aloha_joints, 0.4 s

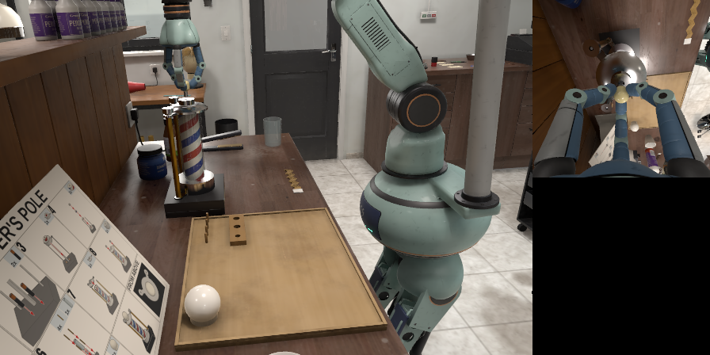R joints 5 26 62 -1 87 -149, 558 -53 324, 0 -2 -100, -80 59 -1, 16, tips 0 -16 146, 14 8 146, -14 8 146. Torso joints 314. Base. Camera 454 982 494, -8 -92 -39, -99 10 -3
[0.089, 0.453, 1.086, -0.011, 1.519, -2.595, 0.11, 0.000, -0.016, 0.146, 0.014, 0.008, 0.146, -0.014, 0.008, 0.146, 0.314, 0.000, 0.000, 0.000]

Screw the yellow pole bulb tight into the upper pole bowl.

[0.084, 0.459, 1.086, -0.024, 1.519, -2.582, 0.01, 0.000, -0.007, 0.142, 0.002, 0.001, 0.139, -0.002, 0.002, 0.140, 0.314, 0.000, 0.000, 0.000]
